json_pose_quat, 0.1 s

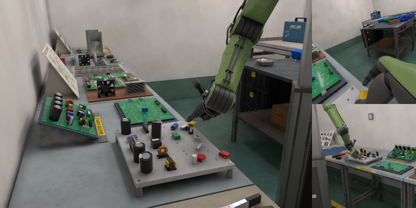R 78 -461 39, -24 -68 -69, -94 33 0, 20, tips 15 22 124, 15 71 126, 6 44 74, -10 40 66. Base. Camera 995 -258 414, -88 -33 -33, -35 94 -2
{"arm": {"position": [0.078, -0.461, 0.039], "rotation": [0.320, 0.531, -0.751, 0.226], "gripper": 0.020, "thumb": [0.015, 0.022, 0.124], "index": [0.015, 0.071, 0.126], "middle": [0.006, 0.044, 0.074], "ring": [-0.010, 0.040, 0.066]}, "base": [0.000, 0.000, 0.000]}

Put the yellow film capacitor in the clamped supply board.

{"arm": {"position": [0.075, -0.460, 0.034], "rotation": [0.321, 0.529, -0.752, 0.225], "gripper": 0.021, "thumb": [0.015, 0.022, 0.125], "index": [0.015, 0.072, 0.126], "middle": [0.007, 0.044, 0.073]}}
